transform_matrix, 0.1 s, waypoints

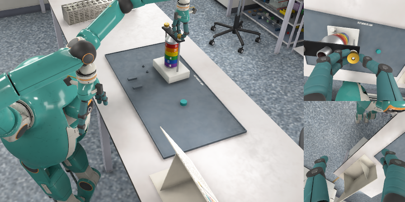R 319 -192 367, 0 0 -100, 1 100 0, 126, tips 0 -75 146, 12 74 147, -12 74 147. L 417 554 276, -1 0 -100, 75 -66 -1, 17, tips 0 17 145, 12 -18 146, -12 -17 146. Base. Camera 750 -882 1108, -24 72 -65, 95 32 1
right matrix: -1.000 0.006 0.004 0.319 0.006 1.000 0.000 -0.192 -0.004 0.000 -1.000 0.367; gripper: 0.126; thumb: 0.000 -0.075 0.146; index: 0.012 0.074 0.147; middle: -0.012 0.074 0.147
left matrix: 0.658 0.753 -0.008 0.417 0.753 -0.658 0.001 0.554 -0.005 -0.007 -1.000 0.276; gripper: 0.017; thumb: 0.000 0.017 0.145; index: 0.012 -0.018 0.146; middle: -0.012 -0.017 0.146
base: 0.000 0.000 0.000

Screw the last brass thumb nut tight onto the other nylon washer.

right matrix: -1.000 0.000 0.001 0.319 0.000 1.000 0.000 -0.191 -0.001 0.000 -1.000 0.367
left matrix: 0.995 -0.102 -0.003 0.417 -0.102 -0.995 0.002 0.556 -0.003 -0.002 -1.000 0.276; gripper: 0.003; thumb: 0.000 -0.006 0.134; index: 0.012 0.002 0.139; middle: -0.012 0.001 0.139
